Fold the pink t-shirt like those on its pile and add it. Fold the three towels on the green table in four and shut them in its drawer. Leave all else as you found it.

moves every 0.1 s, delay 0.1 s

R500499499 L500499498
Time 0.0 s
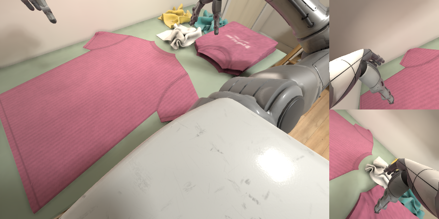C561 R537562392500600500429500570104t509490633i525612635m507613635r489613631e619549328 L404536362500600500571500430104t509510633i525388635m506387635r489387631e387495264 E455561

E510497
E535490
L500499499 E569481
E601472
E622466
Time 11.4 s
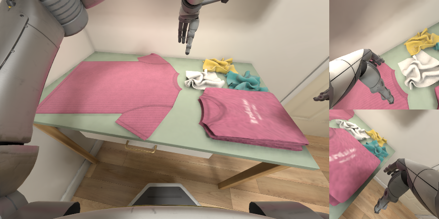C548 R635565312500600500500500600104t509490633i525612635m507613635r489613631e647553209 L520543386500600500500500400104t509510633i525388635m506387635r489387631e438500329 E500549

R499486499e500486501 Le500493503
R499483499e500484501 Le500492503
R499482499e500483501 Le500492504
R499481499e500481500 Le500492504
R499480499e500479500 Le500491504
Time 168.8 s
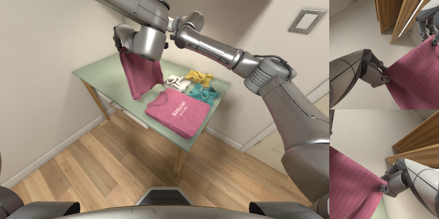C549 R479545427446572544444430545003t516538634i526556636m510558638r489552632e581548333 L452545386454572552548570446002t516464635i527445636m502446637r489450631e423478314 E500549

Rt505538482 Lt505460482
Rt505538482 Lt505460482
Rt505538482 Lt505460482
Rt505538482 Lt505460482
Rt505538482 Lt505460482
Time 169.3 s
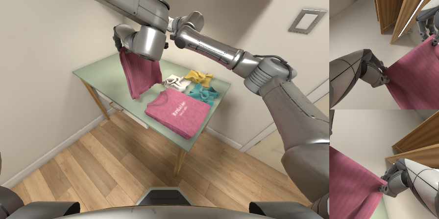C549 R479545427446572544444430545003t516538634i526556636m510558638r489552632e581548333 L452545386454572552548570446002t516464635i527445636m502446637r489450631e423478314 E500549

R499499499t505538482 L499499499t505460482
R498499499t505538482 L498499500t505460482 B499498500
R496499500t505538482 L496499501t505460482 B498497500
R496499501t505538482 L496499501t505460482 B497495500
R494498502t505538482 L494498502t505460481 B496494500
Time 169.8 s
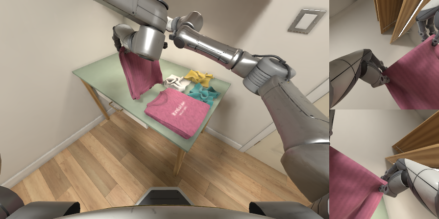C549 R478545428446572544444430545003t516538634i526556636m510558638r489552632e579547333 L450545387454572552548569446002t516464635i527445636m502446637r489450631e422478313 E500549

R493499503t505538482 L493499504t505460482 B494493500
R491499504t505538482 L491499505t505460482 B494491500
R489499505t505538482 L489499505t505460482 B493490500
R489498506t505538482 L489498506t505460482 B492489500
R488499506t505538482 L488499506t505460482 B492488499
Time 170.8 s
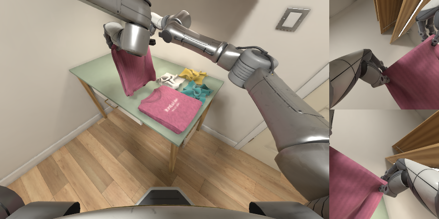C549 R465545436446572544444430545003t516538634i526556636m510558638r489552632e564542337 L438545395454572552548569446002t516464635i527445636m502446637r489450631e414479312 E500549

R487499507t505538482 L487498508t505460482 B491486500
R487498507t505538482 L487499508t505460482 B491487499
R487499507t505538482 L487499508t505460482 B491487499
R488498505t505538482 L487498507t505460482 B491488500
R489498504t505538482 L489498505t505460481 B492489500
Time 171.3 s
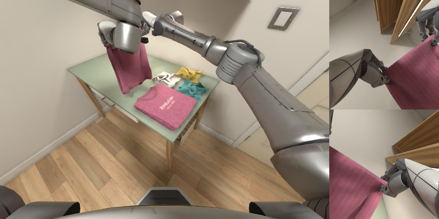C549 R459545440446572544444430545003t516538634i526556636m510558638r489552632e553539337 L432545399454572552548569446002t516464635i527445636m502446636r489450631e410481312 E500549

R490498504t505538482 L490499504t505460482 B493490500
R491499503t505538482 L491499505t505460482 B494490500
R493499502t505538482 L492499505t505460482 B494491500
R495498501t505538482 L494499503t505460482 B495493500
R496498499t505538482 L496498501t505460482 B496495500
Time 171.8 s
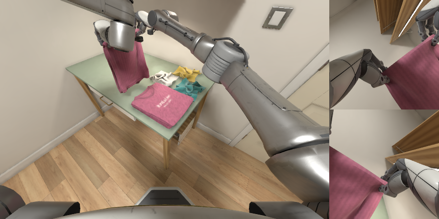C549 R453545444446572544444430545003t516538634i526556636m510558638r489552632e539537336 L426545403454572552548569446002t516464635i527445636m502446636r489450631e406482311 E500549

R497499498t505538482 L497498501t505460482 B498496500
R499499498t505538482 Lt505460482
Rt505538482 Lt505460482
R502499497t505538482 L501499499t505460482
Rt505538482 Lt505460482
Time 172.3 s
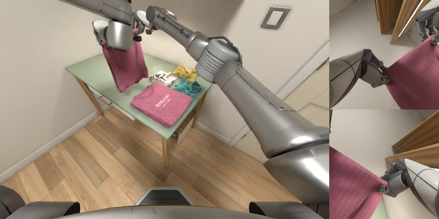C549 R452545445446572544444431545003t516538634i526556636m510558638r489552632e535536335 L425545404454572552548569446002t516464635i527445636m502446636r489450631e406482311 E500549

Rt505538482 Lt505460482
Rt505538482 Lt505460482
Rt505538482 Lt505460482
Rt505538482 Lt505460482
Rt505538482 Lt505460482
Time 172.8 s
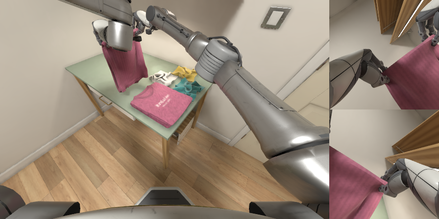C549 R452545445446572544444430545003t516538634i526556636m510558638r489552632e535536335 L425545404454572552548570446002t516464635i527445636m502446636r489450631e406482311 E500549

Rt505538482 Lt505460482
Rt505538482 Lt505460482
R502499495t505538482 Lt505460482
Rt505538482 Lt505460482
Rt505538482 Lt505460482
Rt505538482 Lt505460482
Rt505538482 Lt505460482
Rt505538482 Lt505460482
Rt505538482 Lt505460482
Rt505538482 Lt505460482
Rt505538482 Lt505460482
Rt505538482 Lt505460482
Rt505538482 Lt505460482
Rt505538482 Lt505460482
R503498495t505538482 L502499498t505460482
R506499493t505538482 L504501496t505460482
R510502491t505538482 L507503494t505460482
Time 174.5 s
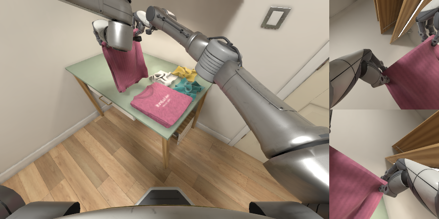C549 R452545445446572544444430545003t516538634i526556636m510558638r489552632e538536336 L426545403454572552548569446002t516464635i527445636m502446636r489450631e407482311 E500549

R514505488t505538482 L512505492t505460482
R516507485t505538482 L515506490t505460482
R518508484t505538482 L516506488t505460482
R519508483t505538482 L516507487t505460482
R518507482t505538482e531511500 L517507487500499500500t505460482
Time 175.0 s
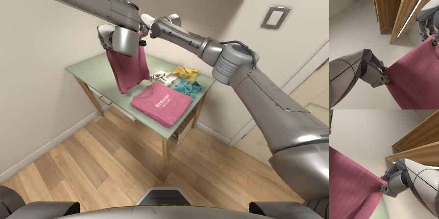C549 R458548441447572545444431545004t516537634i526556636m510558638r489552632e552540337 L431548400454572552548570446002t516464635i527445636m502446636r489450631e410482313 E500549

R519507482t505538482 L518506487t505460482
R519507483499499500500t505538482 L520505486499500500500t505460482
R519506484t505538482 L520505486t505460482
R519505484499499500500t505538482 L519505486499500499500t505460481
R519505484t505538482 L519506486t505460481
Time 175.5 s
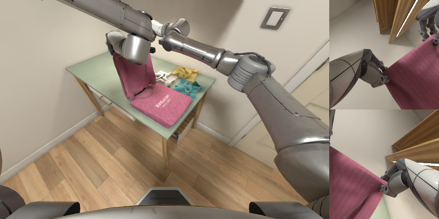C549 R469553433447572544444431546004t516537634i526556636m510558638r489552632e571549335 L441553393454572551548569446002t516464635i527445636m502446636r489450631e417483316 E500549

R519506484499499499500t505538482 L519506486t505460482
R519507485t505538482 L519506486499500500500t505460482
R519506486t505538482 L519506486t505460482
R518507486499500499500t505538482 L518507487499500499500t505460481
R517508486t505538482 L517508487t505460481e520502503
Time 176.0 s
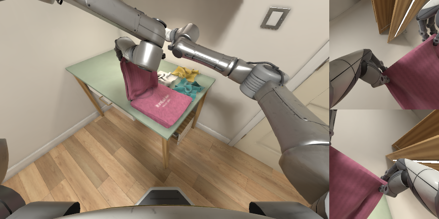C549 R479557426447573543443432546004t516537634i526556636m510558638r489552632e582554332 L451557386455574550549568445002t516464635i527445636m502446636r489450631e425484319 E500549

R517509487t505538482 L517509487t505460482e525498501
R516510487499500499500t505538482 L517509487499500499500t505460482e524500502
R516510487t505538482 L517510488t505460482e524500502
R514513487499499499500t505538482 L515512488499500499500t505460481e525501501
R514513489499499499500t505538482 L514513489t505460481e521505503
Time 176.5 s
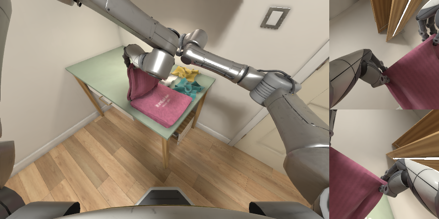C549 R488562420449575542442434547004t516537634i526556636m510558638r489552632e592559328 L460562380456575549550566444002t516464635i527445636m502446636r489450631e437483319 E500549

R512512490t505538482 L513512490499500499500t505460481e515508505
R510511491499500499500t505538482 L510511491498500499500t505460482e512509506
R507509493t505538482 L507509493t505460482e511505503
R504506495t505538482 L505506495t505460481e511503501
R501503496t505538482 L502502497t505460481e506502500
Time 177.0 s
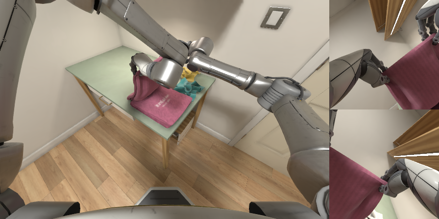C549 R494568416450576541441435548004t516537635i526556636m510558638r489552632e597562324 L466568376457576548551565443002t516464635i527445636m502446636r489450631e444485320 E500549

Rt505538482 Lt505460481
Rt505538482 Lt505460482
Rt505538482 Lt505460482
Rt505538482 Lt505460481
Rt505538482 Lt505460481
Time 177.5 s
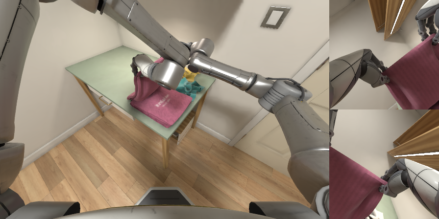C549 R494569416450576541441435548004t516537635i526556636m510558638r489552632e598562324 L466568376457576548551564443002t516464635i527445636m502446636r489450631e444484320 E500549

Rt505538482 Lt505460481
Rt505538482 Lt505460482
Rt505538482 L498499499t505460482
Rt505538482 Lt505460481
Rt505538482 Lt505460481
Rt505538482 Lt505460481
Rt505538482 Lt505460482
R501500498t505538482 L501501497t505460482
R503503496499500499500t505538482 L503503496t505460481
R505506495t505538482 L505507494500500499500t505460481
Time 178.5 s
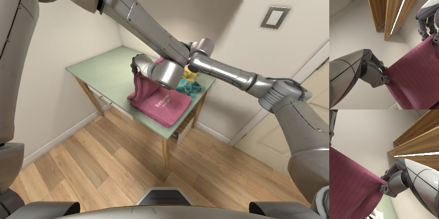C549 R495569416450576541441435548004t516537635i526556636m510558638r489552632e598562324 L467569375457577548551564443002t516464635i527445636m502446636r489450631e445485320 E500549

R507509494t505538482 L508509493t505460481
R509511493499500499500t505538482 L509511492499500499500t505460482e514507503
R510512491t505538482 L511513492499500499500t505460482e520504500
R511512491499500499500t505538482 L511513491t505460481e521505500
R511513491t505538482 L511513490499500499500t505460481e516508502
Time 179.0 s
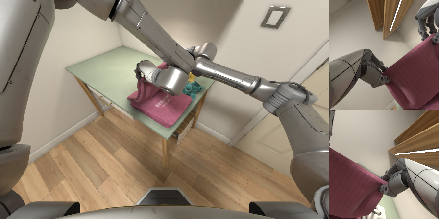C549 R499575412451578540440437549004t516537635i526556636m510558638r489552632e603565320 L471575372458578547552563442002t516464635i527445636m502446636r489450631e453488321 E500549

R510513492499499499500t505538482 L510513491t505460481
R509513492499499498500t505538482 L510513491499500498500t505460481
R509513492499500498500t505538482 L510513491499500498500t505460481
R510514491t505538482 L510513491t505460481
R510513491499500499500t505538482 L511514491499500499500t505460481
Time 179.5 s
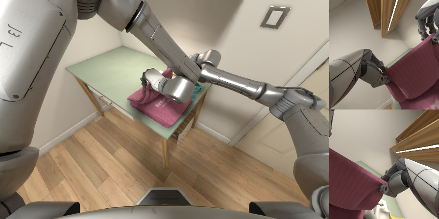C549 R505582409453579538438439550004t516537635i526556636m510558638r489552632e608568316 L477582368459579545553561441002t516464635i527445636m502446636r489450631e459493322 E500549

R511514491498500498500t505538482 L511514491t505460481e514511502
R510513491t505538482 L510514491498500499500t505460481e519506498
R510513491499500499500t505538482 L510513492498500498500t505460481e520505496
R510513491499499499500t505538482 L511513491t505460481e514510500
R510514491499499498500t505538482 L510513491499501499500t505460481e510513502
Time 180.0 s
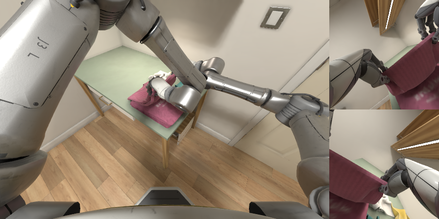C549 R511589405454581537437441551004t516537635i526556636m510558638r489552632e612569313 L483590364461581544554559440002t516464635i527445636m502446636r489450631e466496322 E500549

R510513491499500498500t505538482 L509514492499501498500t505460481
R509514491499500498500t505538482 L510514492499500498500t505460481
R510513491499500498500t505538482 L511513491498500499500t505460481
R510514491498500499500t505538482 L511513491498500499500t505460481
R510514491498500499500t505538482 L510514492499500498500t505460481
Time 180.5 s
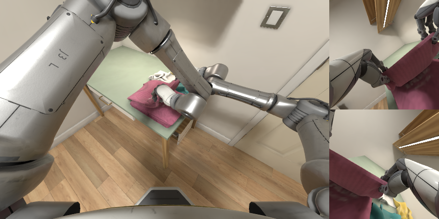C549 R517598401457583535435444552004t516537635i526556636m510558638r489552632e617571307 L489598360463583541555556438002t516464635i527445636m502446636r489450631e472503323 E500549

R510514492t505538482 L509514492499500498500t505460481
R510514492499500498500t505538482 L509514492t505459481
R509514491t505538482 L510514491499501499500t505459481
R509513491499500498500t505538482 L510514491499501498500t505460481
R510514491t505538482 L510514492499500498500t505460481
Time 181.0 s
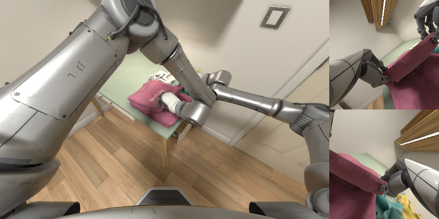C549 R523606397459585534434447553004t516537635i526556636m510558638r489552632e621572303 L495606356464584540556554437002t516464635i527445636m502446636r489450631e477510323 E500549

R510514491499499499500t505538482 L510514492499500499500t505459481e506518503
R509514492498499499500t505538482 L510514492499500499500t505459481e504520504
R508513492t505538482 L509514492499500499500t505459481
R507512493499500498500t505538482 L507512493499500498500t505459481e502516503
R506509494t505538482 L506509494t505459481e499515504
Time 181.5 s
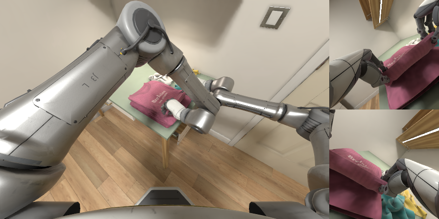C549 R528614393460586531433449554004t516537635i526556636m510558638r489552632e624572299 L501614352466586538558551436002t516464635i527445636m502446636r489450631e480519324 E500549

R504506495t505538482 L504506496499501499500t505459481
R502503496t505538482 L502504497t505459481
R500501498t505538482 Lt505459481
Rt505538482 Lt505459481
Rt505538482 L499499499t505459481
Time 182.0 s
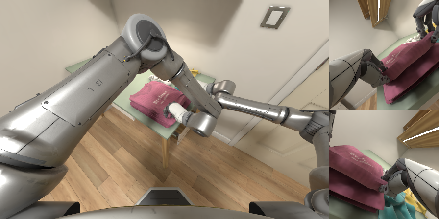C549 R530617392461587531433450554004t516537635i526556636m510558638r489552632e625573298 L502617351467587537558550435002t516464635i527445636m502446636r489450631e480522325 E500549

Rt505538482 Lt505459481
Rt505538482 Lt505459481
Rt505538482 Lt505459481
R499499498t505538482 L500500499t505459481
R500500498t505538482 L500501498t505459481
R501502498t505538482 L501501498t505459481
R501502497t505538482 L501502498t505459481
R501502497t505538482 L501502498t505459481
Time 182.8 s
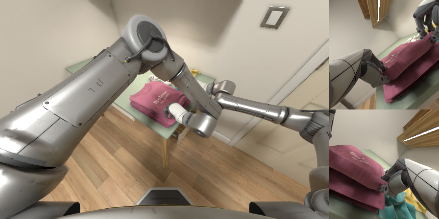C549 R530617392461587531432450554004t516537635i526556636m510558638r489552632e625573298 L503617351467587537558550435002t516464635i527445636m502446636r489450631e481522325 E500549

R501502497t505538482 L501502497t505459481
Rt505538482 L501502497t505459481e499508502
R500500498t505538482 Lt505459481e497508503
Rt505538482 Lt505459481
Rt505538482 Lt505459481
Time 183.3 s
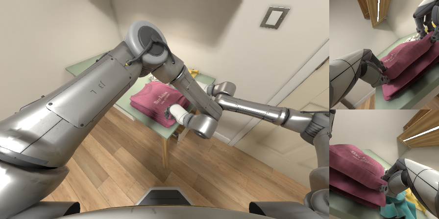C549 R531618391461587531433450554004t516537635i526556636m510558638r489552632e625573297 L504619350467587537558550436002t516464635i527445636m502446636r489450631e480525325 E500549

Rt505538482 Lt505459481
Rt505538482 Lt505459481
Rt505538482 Lt505459481
Rt505538482 Lt505459481
Rt505538482 Lt505459481
Rt504536484i493478490m495485492r500501500 Lt505462483i493521490m504512493r500498500
Rt502521492i497491496m496495495r500509501 Lt502477492i497505498m504502497r500490501
Rt499499499i499510500m499512500r500517501 Lt500499498i500489501m502487499r500481501
Rt498488500i499519500m501514499r500520501 Lt498510499i500481500m499482499r500479500
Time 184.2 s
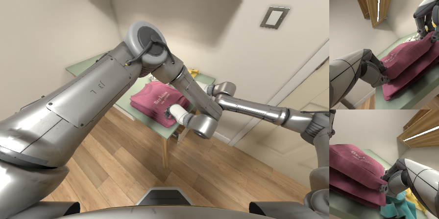C549 R531618391461587531433450554004t516537635i527557637m506558638r489554632e626573297 L504619350467587537558550435003t516464635i526445636m509444636r489446631e480525325 E500549

Rt498486500i499518499m500514498r500513499 Lt498514499i499481499m499483499
Rt498487500i498515498m499510498r500508499 Lt498514500i498485498m499487499r500491499
Rt499496500i499504499m500505499r500505499 Lt499505500i499495499m499495500
Ri499499500m500502500 Lt500500501m500499500
Rt500502500i500497500 Lt500498500i500502500
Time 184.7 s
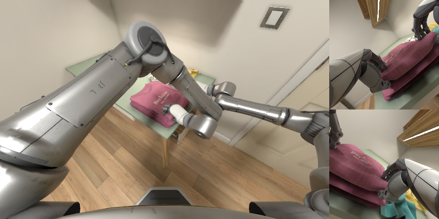C549 R531618391461587531432450554037t514524634i525579635m506576635r489574632e626573297 L504619350467587537558550435038t514476634i524422635m506423635r489424631e480525326 E500549

Lt501495500i500501500r500502500
Lt501491499i500503500m500501500r500504500
Lt501489498i500504500m500502500
Lt500493499i500503500r500503500
Lm500502500r500503500
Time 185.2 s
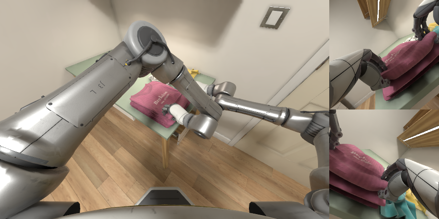C549 R531618391461587531432450554034t514525634i525576635m507576635r489576631e626573297 L504619350467587537558550435027t516468634i524426635m506424635r489427631e480525326 E500549

Lt499501500r500503500
hold
Lt499502500m500501500r500502500
Li500499500
Lt499502501
R498500499
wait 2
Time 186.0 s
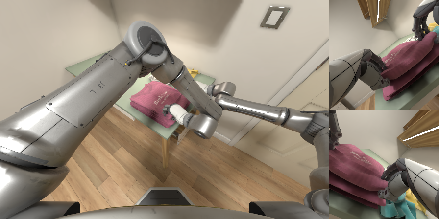C549 R531619391461587531432450554034t514525634i525576635m507576635r489576631e625573297 L504619350467587537558550435026t515469634i524426635m506427635r489431631e480525326 E500549

hold
R502495497t500497500i500503500m500503500r500503500 L502496497m500499500
R505492495t499494500i500506500m500506500r500506500 L506493495t499504500i500497500m500497500r500495501
R508488493t499495500 L508489493t499509500i500494500m500493500r500489500e500500500
R508485492 L508485492t498511500i500493500m500493500r500489500e499497500
R505480494499500499500 L505481495499499499500r500491500e501487497
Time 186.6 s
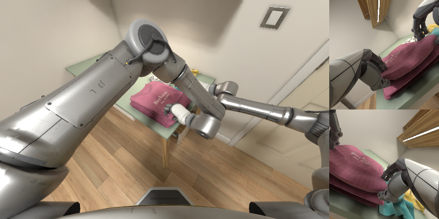C549 R534615389461587531432450554044t514520634i525581635m507581635r489582631e628569295 L506615348467587537558550435036t514474634i525422635m506422635r489424631e481523325 E500549

R502477497498500498500 L502477497498499498500e499479496
R500475498498500497500 L500476499498500498500r500498500e496475496
R499476498497500497500 L499476499498500498500e494475496
R497478499497500496500 L498478500496500497500e492475496
R495481501496500495500 L496481502495500496500e485478500
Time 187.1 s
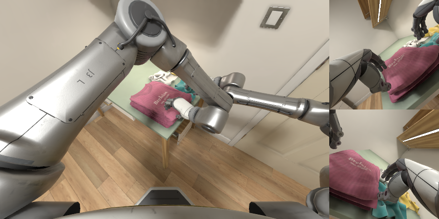C549 R535604388465589528431455556045t514520634i525582635m507582635r489582631e630557297 L508604347470589534560546434046t513480634i525419635m506419635r489418631e478510323 E500549

R492482504496500494500 L492483504495500495500
R488483506496500494500 L488484506495500495500
R484484509495500494500 L485484509495500495500
R482485511495500494500e482480522 L483485511495500495500
R479486513496500494500e478483525 L479487513495500495500e481494503
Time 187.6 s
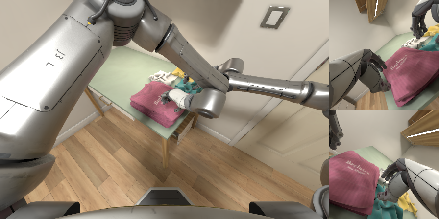C549 R530596392474594520427467559045t514520634i525582635m507582635r489582631e624547307 L503596351478594526563534430046t513480634i525419635m506419635r489418631e464501325 E500549

R477488514496500494500 L477489514495500495500e463492506
R477490513496500495500 L476490514495500495500e461495506
R478492512497500496500 L477493513495500496500
R482494510498500497500 L483495510497500497500
R488496506499500497500 L488497506498500498500
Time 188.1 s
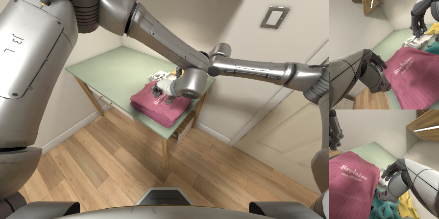C549 R520592398482597513424478561045t514520634i525582635m507582635r489582631e613542317 L493592358485597517565523428046t513480634i525419635m506419635r489418631e448497327 E500549

R494497503 L493498503
hold
R499499499
hold
R499499498500501500500 L498499499
